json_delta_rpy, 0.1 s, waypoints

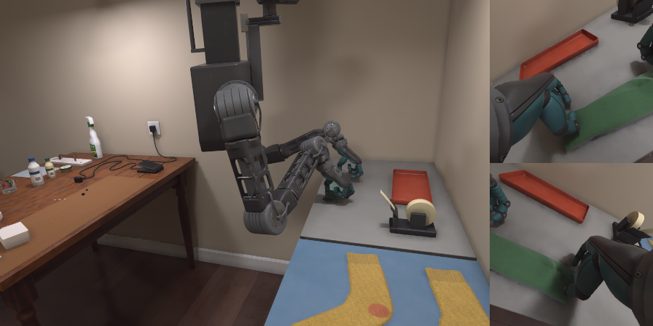R 379 -10 14, -6 20 -98, 90 -40 -14, 10, tips 18 29 106, 18 65 108, 6 43 74, -10 40 66. L 465 165 16, -19 -10 -98, -90 41 13, 10, tips 17 -29 107, 18 -65 108, 7 -43 74, -10 -40 66. Base. Camera 96 -1162 561, -4 95 -32, 100 2 -8

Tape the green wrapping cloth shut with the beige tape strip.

{"right": {"position": {"x": 7.8, "y": -4.9, "z": 24.0}, "grip": 0.17, "thumb": {"thumb_x": -0.8, "thumb_y": -4.5, "thumb_z": 0.4}, "index": {"index_x": -1.0, "index_y": 4.5, "index_z": -0.1}, "middle": {"middle_x": -0.4, "middle_y": 0.7, "middle_z": 0.9}, "ring": {"ring_x": 0.0, "ring_y": 0.1, "ring_z": -0.4}}, "left": {"position": {"x": 5.1, "y": -1.6, "z": 10.5}, "rotation": {"roll": -1.5, "pitch": -4.1, "yaw": 0.1}, "grip": 0.08, "thumb": {"thumb_x": 0.0, "thumb_y": -2.1, "thumb_z": -0.2}, "index": {"index_x": 0.2, "index_y": 2.4, "index_z": 0.0}, "middle": {"middle_x": 0.0, "middle_y": -0.1, "middle_z": 0.2}, "ring": {"ring_x": 0.0, "ring_y": -0.4, "ring_z": -0.6}}, "base": {"forward": 0.2, "left": 0.2, "turn_left": 0.0}}
